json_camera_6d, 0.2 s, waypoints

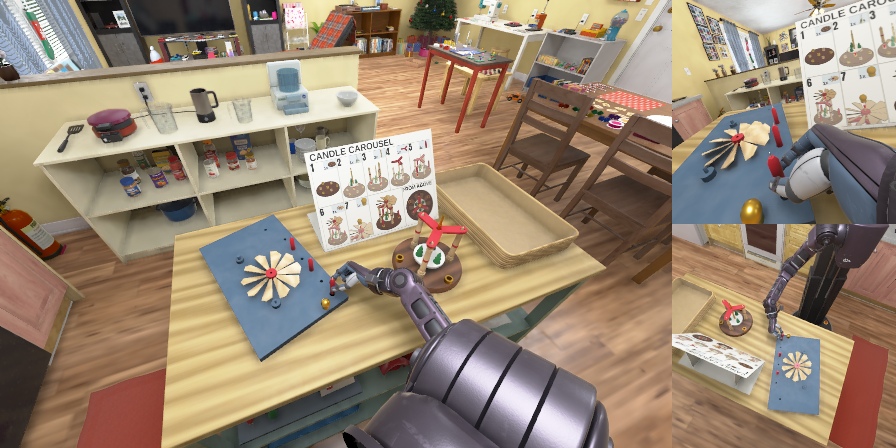R -6 161 731, -78 55 30, -21 -68 70, 3, tips 12 28 104, 13 49 105, 5 38 53, -8 34 48, -18 34 43. Base. Head -43 44. Camera 690, 0 -72 -70
{"arm": {"position": [-0.006, 0.161, 0.731], "rotation": [-0.590, -0.487, -0.645, -0.209, -0.679, 0.704], "gripper": 0.003, "thumb": [0.012, 0.028, 0.104], "index": [0.013, 0.049, 0.105], "middle": [0.005, 0.038, 0.053], "ring": [-0.008, 0.034, 0.048], "little": [-0.018, 0.034, 0.043]}, "base": [0.000, 0.000, 0.000], "head": [-0.756, 0.769]}

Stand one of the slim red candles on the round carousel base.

{"arm": {"position": [-0.002, 0.150, 0.725], "rotation": [-0.598, -0.527, -0.604, -0.115, -0.689, 0.715], "gripper": 0.000, "thumb": [0.014, 0.042, 0.100], "index": [0.015, 0.036, 0.100], "middle": [0.005, 0.038, 0.053], "ring": [-0.009, 0.034, 0.048], "little": [-0.018, 0.034, 0.043]}, "base": [0.000, 0.000, 0.000], "head": [-0.756, 0.769]}
